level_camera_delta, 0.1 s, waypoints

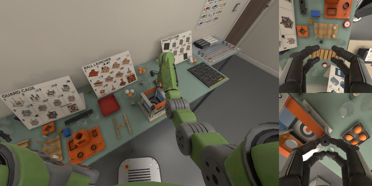R 161 659 542, 0 100 0, 21 0 98, 21, tips 19 -19 147, 18 18 146, -18 6 142, -18 -6 142. L -627 546 86, 1 100 0, 52 0 -86, 30, tips 18 23 146, 18 -23 147, -18 -23 147, -18 23 146. Base. Camera 831, 0 81 58, 100 0 0

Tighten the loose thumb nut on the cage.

R499500496500531500485t500514495i500482493m500496498r500504498 L500500500500501501501t500499500i500500500m500501500r500500500 B500500500
